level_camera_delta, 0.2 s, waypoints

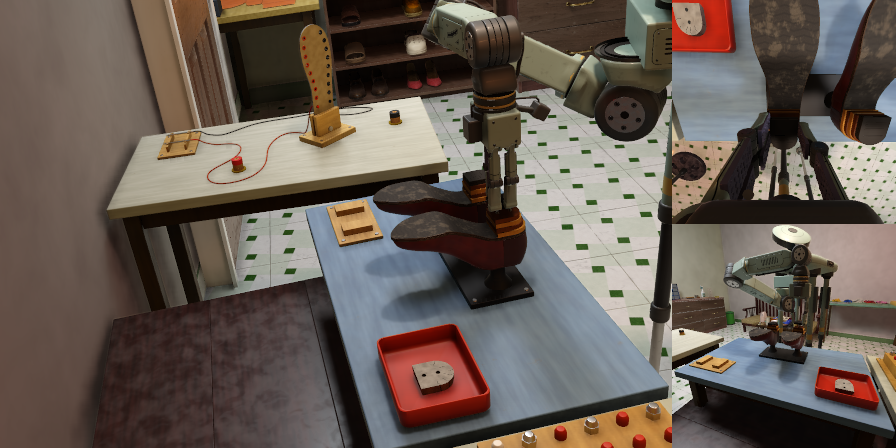R 184 571 1079, -1 100 0, -17 0 99, 34. Base. Camera 757, -7 48 87, 99 13 0

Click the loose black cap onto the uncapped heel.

R503512501500500500466 B500500500
